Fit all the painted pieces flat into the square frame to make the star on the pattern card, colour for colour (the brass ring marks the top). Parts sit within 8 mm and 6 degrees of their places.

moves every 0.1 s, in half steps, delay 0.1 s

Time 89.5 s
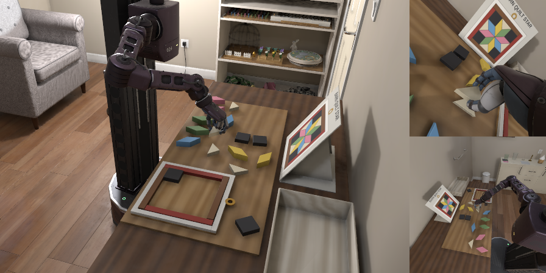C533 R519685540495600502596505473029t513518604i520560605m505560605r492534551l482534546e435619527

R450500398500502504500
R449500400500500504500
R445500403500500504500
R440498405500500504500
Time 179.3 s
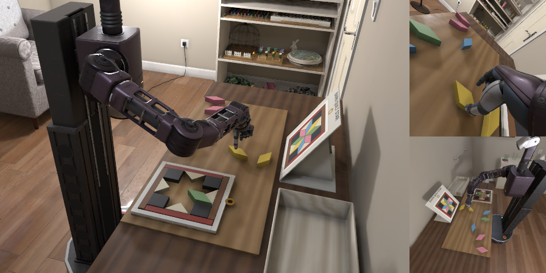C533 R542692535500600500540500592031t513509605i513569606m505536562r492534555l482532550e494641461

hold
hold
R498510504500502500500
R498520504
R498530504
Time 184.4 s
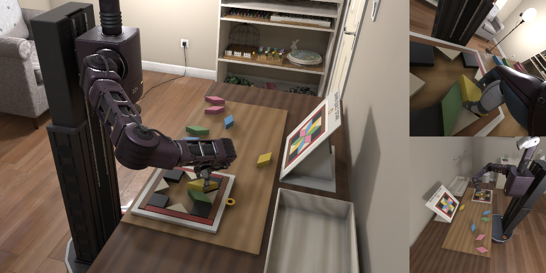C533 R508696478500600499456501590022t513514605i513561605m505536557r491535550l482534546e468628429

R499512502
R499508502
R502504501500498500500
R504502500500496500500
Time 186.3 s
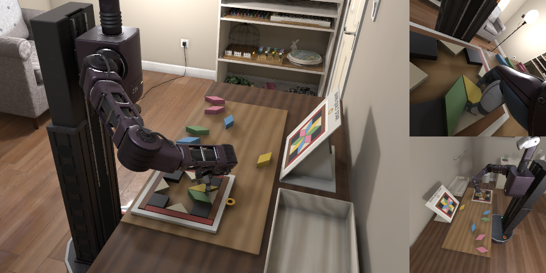C533 R509699478501600500453501588029t512510604i513566606m505536557r491535550l482534546e469629430

R498468504t500499500m500500503r500499502
R498464510t500501500m500500504r500499504
R493456541500496500500r500499503l500500501
R486450575500494500500t500502500m500500502l500500501e521478507
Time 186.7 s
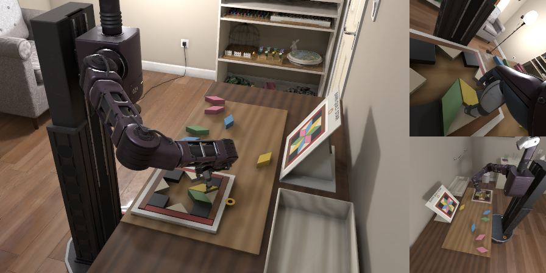C533 R509692479501600500453501588032t512508604i512569606m505536561r491534553l481534547e469627429

R480462601500492500500r500500502l500500501
R480480612500490500500l501500501
R478494615499490502500
R478498615501490503500l501499502
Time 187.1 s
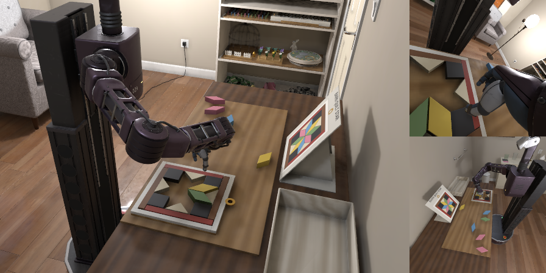C533 R505686496501600499448501586031t512509604i512569606m505536562r491534555l481534548e475625433

R478500615502490501500e562508557
R479500614501490498500
R479500614500490500500
R479502614502492501500
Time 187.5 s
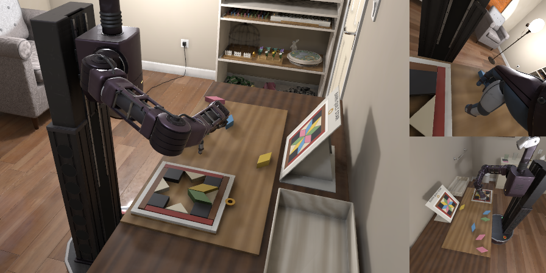C533 R501686522500600499442501581031t512509604i512569606m505536562r491534556l482533550e491628449

R479506614502492501500
R479510609500490500500e546518591
R481520595500492500500e535518582
R486526570501494498500e520520562
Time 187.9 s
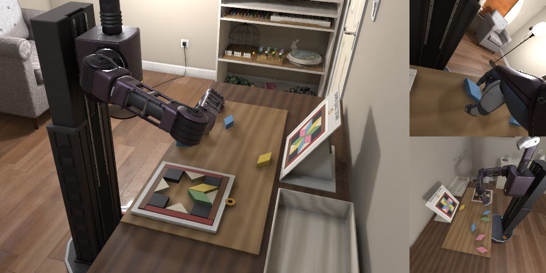C533 R496688544500600499436501577031t512509604i512569606m505536562r491534556l482533550e500632467

R491526540e509518539
R495522520
hold
R499504502
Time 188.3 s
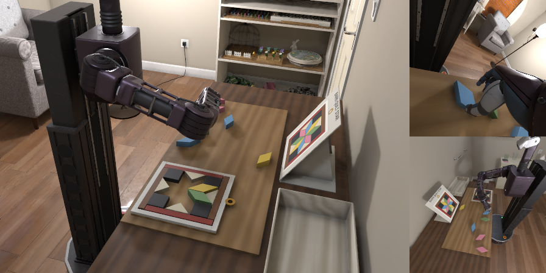C533 R495693552500600499435501576031t512509604i512569606m505536562r491534556l482533550e501635473

hold
hold
hold
R498508504
R498518504
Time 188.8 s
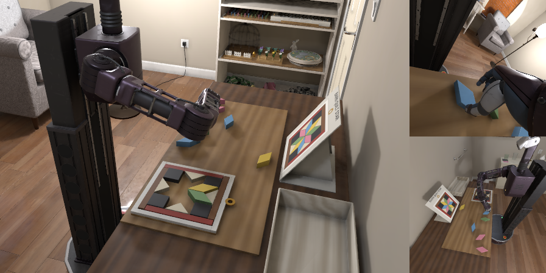C533 R495693552500600500435501576031t512509604i512569606m505536562r491534556l482533550e501635473

R498528504
R499532502
R499526502
R497518501t500505500i500496499
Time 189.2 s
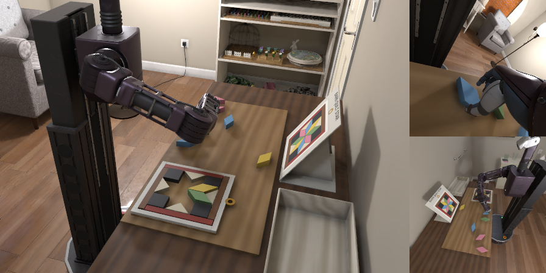C533 R495699552500600500435500576031t512509604i512569606m505536562r491534556l482533550e500639474

R499512502500500500500
R499510502t500505500i500495500
Rt500504500i500495500
Rt500504500i500495500
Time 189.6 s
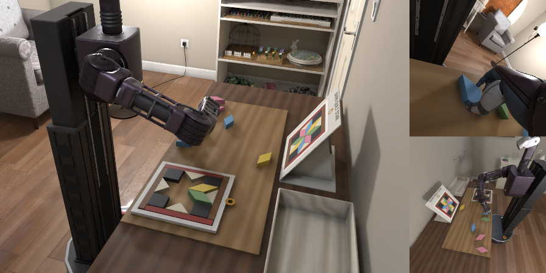C533 R495701552500600500435500576023t512514604i513564605m505536562r491534556l482533550e500640474

Rt500504500i500498500
Rt500503500i500497500r500500499
Ri501496499m500500498r500500498l500500498
Rt501504499i501494499r500500497
Rm500500497
R500496500r500500498l500500498
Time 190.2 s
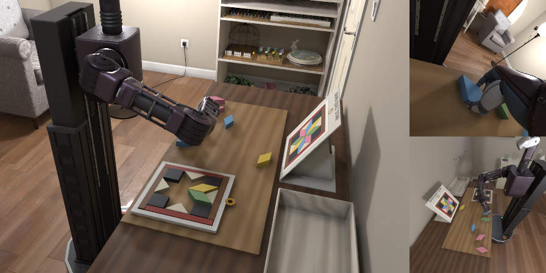C533 R495701552500600500435500576022t512515604i513563605m505536560r491533554l482533548e500640474

R500488500t500505500m500500498r500501498
R499480502
R499472502
R501456492500498500500
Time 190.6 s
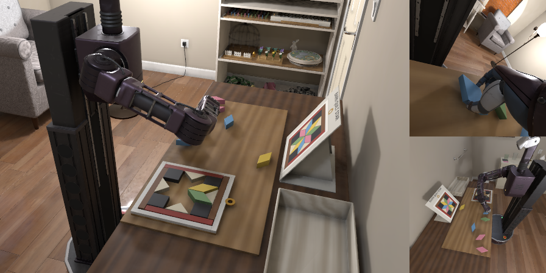C533 R495698552500600500435500576022t513515605i513562605m505536558r492534552l482533547e500638473

R502434477500494500500e507456475
R505430450500486500500e500452456
R508448420500478500500e486462439
R512474402501474503500e474478431
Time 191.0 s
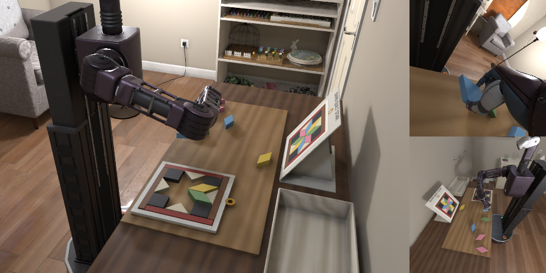C533 R496686545501600500430500572022t513515605i513562605m505536558r492534551l482533547e500630465

R513490394501474503500e469482433
R514498392499472502500e473464439
R512502391498472499500e477446448
R514502392498472499500e480436456
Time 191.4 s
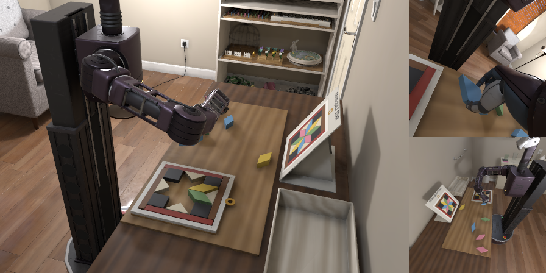C533 R499684523500600501418499557022t513515605i513562605m505536558r492534551l482533547e494623452

R513502394499472502500e480438462
R512504391499472502500e481438469
R512510391500472500500e483448475
R512516402498474499500e481468478
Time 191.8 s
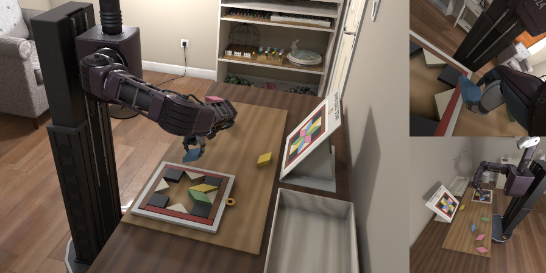C533 R501685501500600501409499541022t513515605i513562605m505536558r492534551l482533547e490611445

R511524424497480501500e493486492
R506528448497486501500e500496500
R503526473e503498503
R500518489498496499500
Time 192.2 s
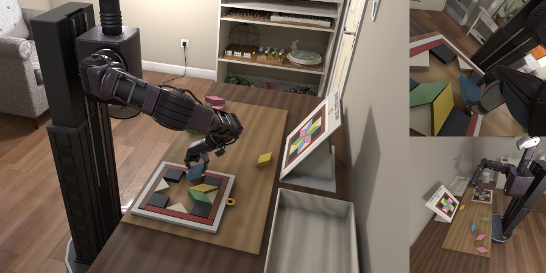C533 R503689487499600501404499529022t513515605i513562605m505536558r492534551l482533547e489610444

hold
hold
hold
R498502505498502499500
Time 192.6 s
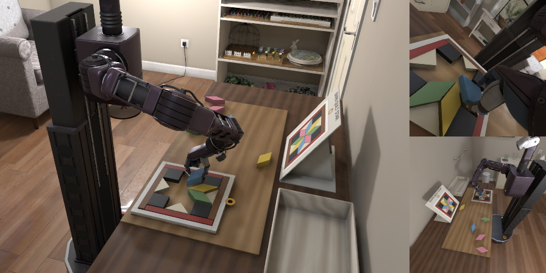C533 R504691486499600501404499528022t513515605i513562605m505536558r492534551l482533547e490610444

R497506507498504499500
R496520505498504499500
R497530501
R499528502
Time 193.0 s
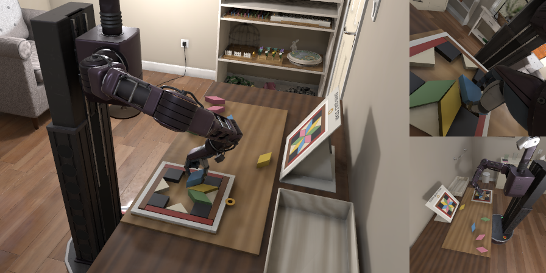C533 R503695486500600500405500530022t513515605i513562605m505536558r492534551l482533547e490613445

R501520503
R498512504
R499508502
R503506503
